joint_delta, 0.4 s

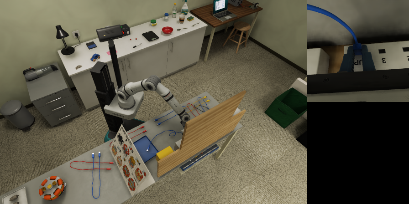R joints 11 42 93 -52 21 74, 734 -199 66, 45 -37 -81, 64 77 0, 14. Torso joints 420. Base. Camera 675 -973 1481, -21 59 -78, 95 33 -1

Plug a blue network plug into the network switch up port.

R504510483502500494486 B500500500
